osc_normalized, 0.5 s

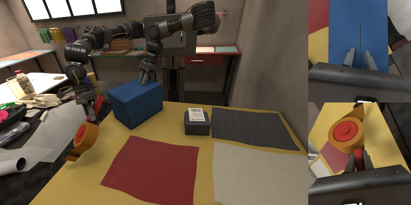R 764 -302 972, 34 22 -92, -40 -85 -35, 22. L 455 -140 1009, 35 -37 -86, -73 -68 0, 31. Base. Camera 1204 108 1366, -81 -20 -54, -19 98 -8

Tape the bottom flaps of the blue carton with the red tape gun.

[-0.035, 0.075, 0.089, 0.130, 0.086, -0.205, 0.99, 0.000, 0.000, 0.000, 0.000, 0.000, 0.000, 0.45, 0.000, 0.000, 0.000]
